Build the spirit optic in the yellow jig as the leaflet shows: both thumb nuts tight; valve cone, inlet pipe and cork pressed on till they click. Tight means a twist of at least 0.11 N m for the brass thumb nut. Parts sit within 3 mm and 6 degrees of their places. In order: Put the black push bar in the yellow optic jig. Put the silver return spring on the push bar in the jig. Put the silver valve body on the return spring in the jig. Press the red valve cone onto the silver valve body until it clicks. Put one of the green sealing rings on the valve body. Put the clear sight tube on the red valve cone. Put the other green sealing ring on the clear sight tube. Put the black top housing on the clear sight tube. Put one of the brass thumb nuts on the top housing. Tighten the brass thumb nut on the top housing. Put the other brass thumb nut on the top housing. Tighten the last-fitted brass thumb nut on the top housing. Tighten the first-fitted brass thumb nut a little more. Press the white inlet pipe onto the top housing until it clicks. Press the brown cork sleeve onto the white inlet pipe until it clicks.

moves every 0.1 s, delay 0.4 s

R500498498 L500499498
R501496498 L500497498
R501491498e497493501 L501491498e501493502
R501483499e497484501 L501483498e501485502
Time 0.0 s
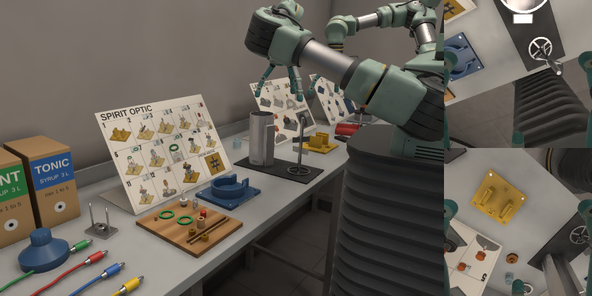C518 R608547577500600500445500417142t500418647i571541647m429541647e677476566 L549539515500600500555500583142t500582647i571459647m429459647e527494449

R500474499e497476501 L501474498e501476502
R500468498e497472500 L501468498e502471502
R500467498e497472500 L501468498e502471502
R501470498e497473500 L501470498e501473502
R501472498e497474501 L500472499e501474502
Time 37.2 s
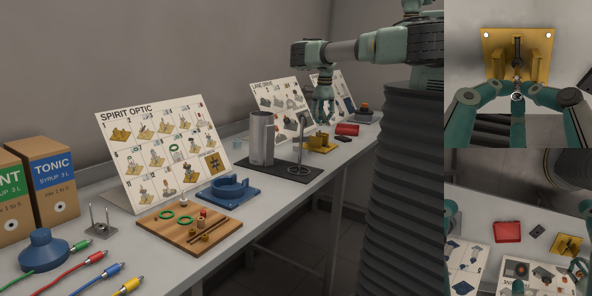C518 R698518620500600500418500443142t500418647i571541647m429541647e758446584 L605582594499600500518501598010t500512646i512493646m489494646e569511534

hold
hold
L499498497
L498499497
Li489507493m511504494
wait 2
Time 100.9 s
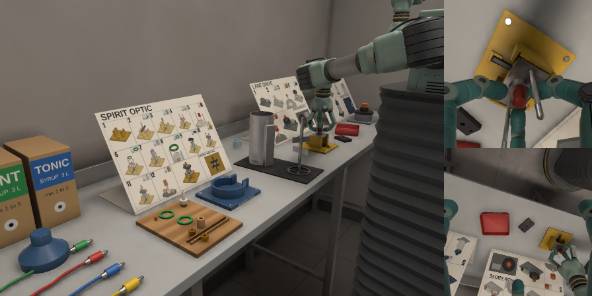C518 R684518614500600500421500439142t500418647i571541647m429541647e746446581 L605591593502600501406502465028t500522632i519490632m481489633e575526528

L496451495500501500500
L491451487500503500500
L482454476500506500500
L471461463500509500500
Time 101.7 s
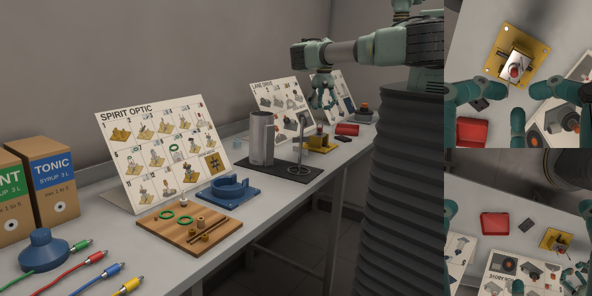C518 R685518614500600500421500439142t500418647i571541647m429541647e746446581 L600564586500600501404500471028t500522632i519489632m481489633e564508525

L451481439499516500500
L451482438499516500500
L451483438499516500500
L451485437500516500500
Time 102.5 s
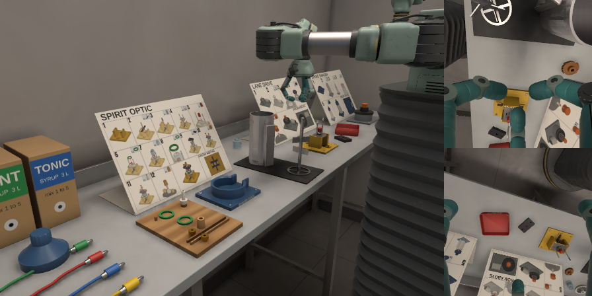C518 R684518614500600500421500439142t500418647i571541647m429541647e746446581 L566550545500600501400500509028t500522632i519489632m481489633e533498483

L451501438500517500500
L451504438499517500500
L451507438500517500500
L451511438500516500500
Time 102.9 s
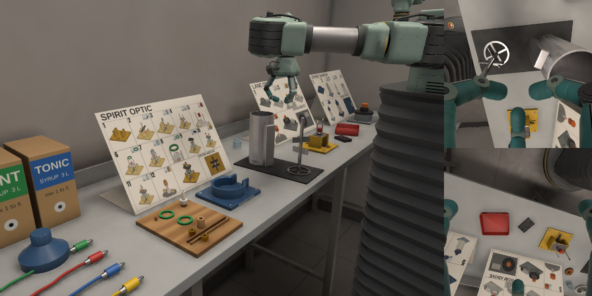C518 R684518614500600500421500439142t500418647i571541647m429541647e746446581 L548548524500600501404500528028t500522632i519489632m481489633e528495456

L451514438500516501500
L452517439499516501500
L453520440499516501500
L454523441499516501500
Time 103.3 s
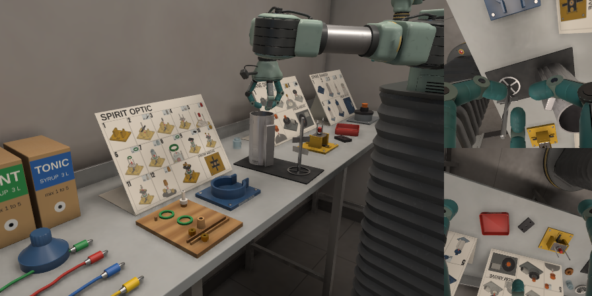C518 R684518613500600500421500439142t500418647i571541647m429541647e746446581 L530551502501600501412500547028t500522632i519489632m481489633e531496431

L454526441500516501500
L454527442500516501500
L454528442500515500500
L454528442500515501500
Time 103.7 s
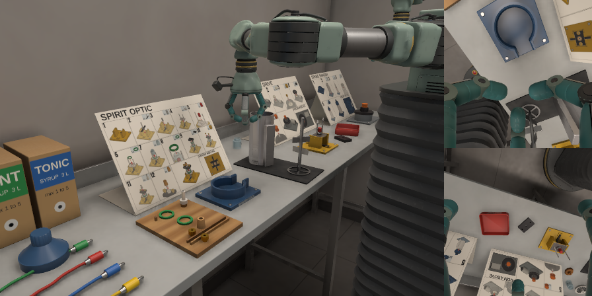C518 R684518613500600500421500439142t500418647i571541647m429541647e746446581 L513558481501600500422500563028t500522632i519489632m481489633e536498415

L455528442500515501500
L456528443500515501500
L458530445500515501500
L463534452500513501500
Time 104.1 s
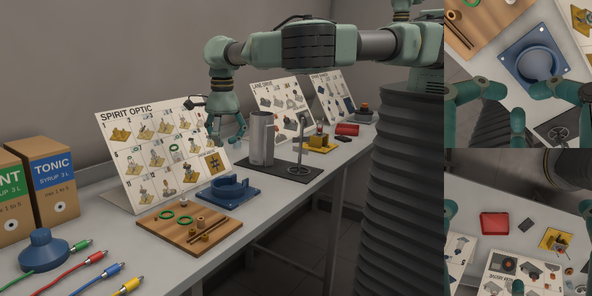C518 R684518613500600500421500439142t500418647i571541647m429541647e746446581 L496568461501600501435500576028t500522632i519489632m481489633e540501407

L472539464500510501500
L482540477499507501500
L491537487e492511519
L497527494e495508514
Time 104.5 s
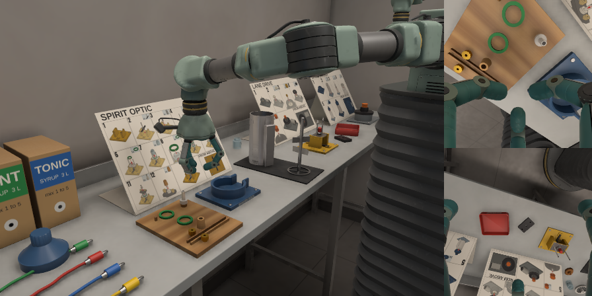C518 R684518613500600500421500439142t500418647i571541647m429541647e746446581 L480580442501600501450500587028t500522632i519489632m481489633e540503408

L500514498e498503508
hold
hold
hold
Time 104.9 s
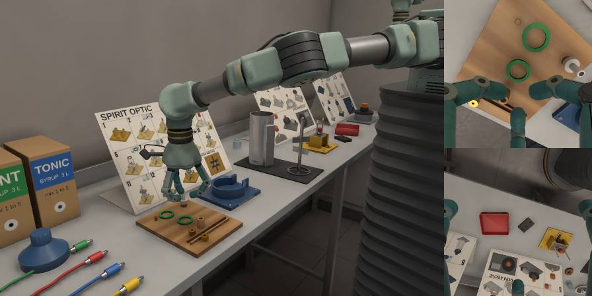C518 R684518613500600500421500439142t500418647i571541647m429541647e746446581 L475594436501600500455501589028t500522632i519489632m481489633e537507414

hold
hold
hold
L502498502
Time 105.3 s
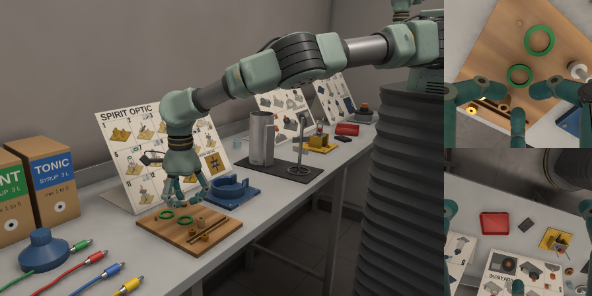C518 R684518613500600500421500439142t500418647i571541647m429541647e746446581 L475595436500600500455500589028t500522632i519489632m481489633e536507415

hold
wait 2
L502505500t500502500i502499500m498499500
L502513500t500509500i508495500m492495500
L502521500
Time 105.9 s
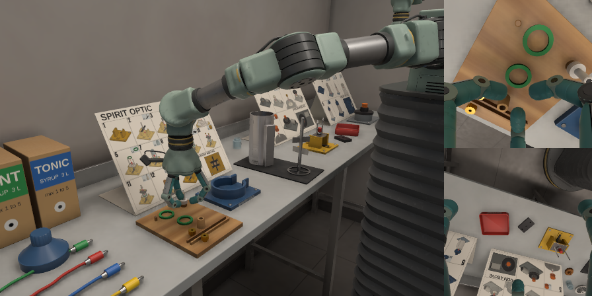C518 R684518613500600500421500439142t500418647i571541647m429541647e746446581 L475595436501600500455500589028t500522632i519489632m481489633e536507415

L502524500
L502524500
L502520499m499500500
L501513499
hold
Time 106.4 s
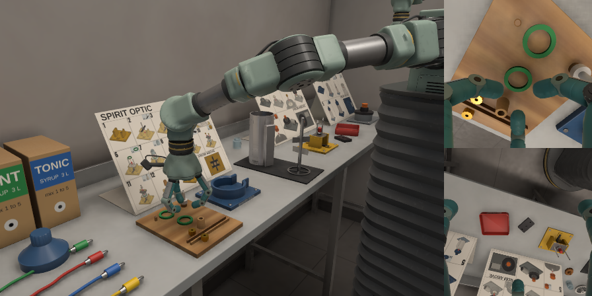C518 R684518613500600500421500439142t500418647i571541647m429541647e746446581 L476600436501600500455500589043t500530632i525485632m475485633e535510418

L501500500501500501500
hold
hold
hold
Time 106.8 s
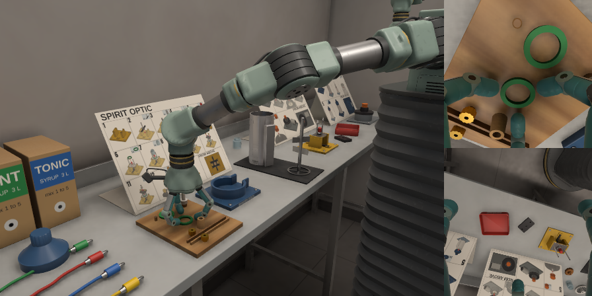C518 R684518613500600500421500439142t500418647i571541647m429541647e746446581 L475607436501600500455501589046t500531632i527484632m473485633e535513421

Lt500497500i497502500m504502500
Lt500496500i496503500m505503500
hold
Lt500494500i496503500m505503500
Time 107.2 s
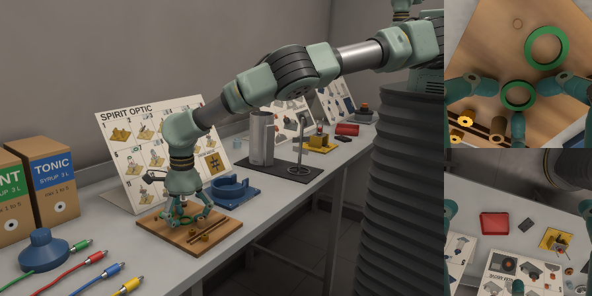C518 R684518613500600500421500439142t500418647i571541647m429541647e746446581 L475607436500600501455499589046t500531632i527484632m473485633e535513420

Li496502500m505503500
Li496502500m505503500
Lt500500499i498501499m502501498
Lm501501498
L502498500
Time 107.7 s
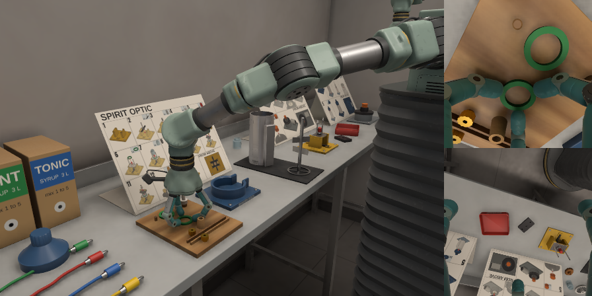C518 R684518613500600500421500439142t500418647i571541647m429541647e746446581 L475607436500600501455499589034t500525633i522487633m479488633e535513420

L502495500i499500499m501500499
L502490500
L501484500
L501478500
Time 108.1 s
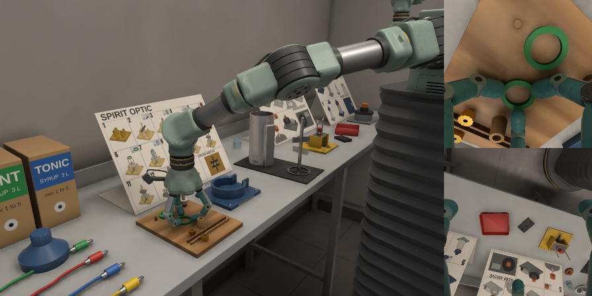C518 R684518613500600500421500439142t500418647i571541647m429541647e746446581 L475607436500600501455499589033t500526632i522488633m479488632e535513420

L501476499
L502478500
L502485500t500499500i498501500m502501500
L502492500
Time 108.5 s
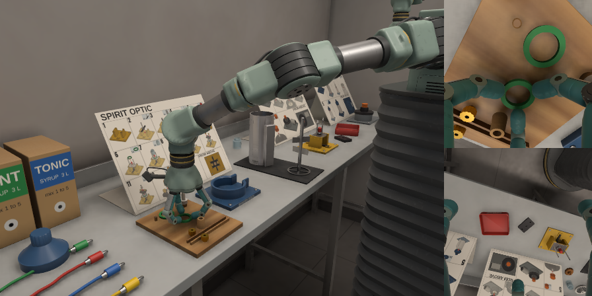C518 R684518613500600500421500439142t500418647i571541647m429541647e746446581 L475604436500600501455499589033t500526632i522488632m480488632e535511418

hold
hold
hold
hold
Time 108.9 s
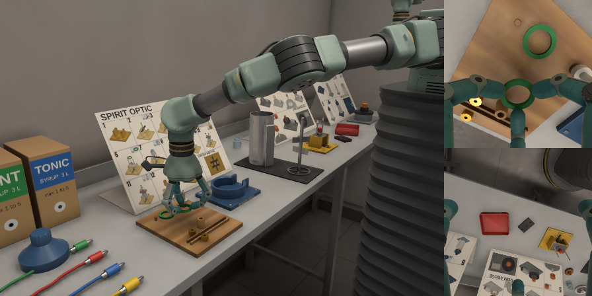C518 R684518613500600500421500439142t500418647i571541647m429541647e746446581 L476598436500600501455499589033t500526632i522488632m480488632e536508415

Lm501501499
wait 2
L502489499
L502478499
L502465499
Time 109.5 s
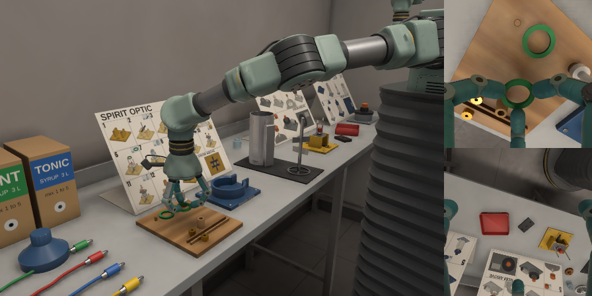C518 R684518613500600500421500439142t500418647i571541647m429541647e746446581 L476598436500600501455499589032t500526632i521488633m480488633e536508415

L502458500
L502453500
L501452500
L501452500
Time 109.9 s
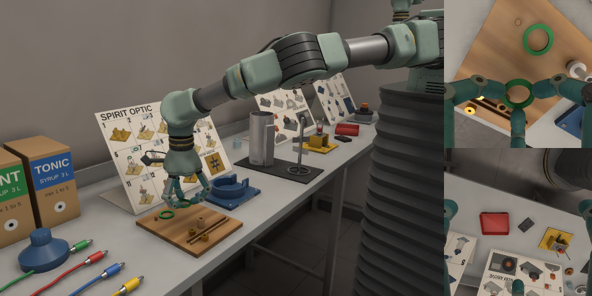C518 R684518613500600500421500439142t500418647i571541647m429541647e746446581 L476592436500600501455499589032t500526632i521488633m480489632e537506413

L501452500
L502452500
L502452500
L502452500
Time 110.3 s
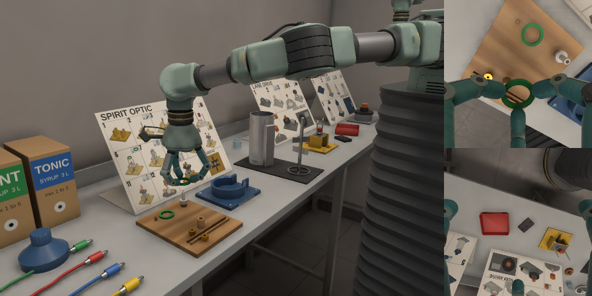C518 R684518613500600500421500439142t500418647i571541647m429541647e746446581 L476576436500600501455499589032t500526632i521488633m480489632e539502408

L502452500
L501451500
L501451500i499501499
L501452500
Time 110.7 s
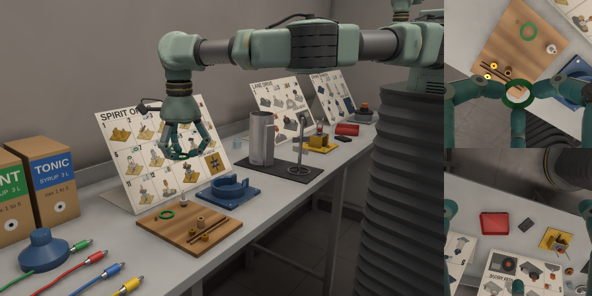C518 R684518613500600500421500439142t500418647i571541647m429541647e746446581 L476559436500600501455499589032t500526632i521488633m480489632e540499406

L502453500
L502459500
L502466500
L502478500
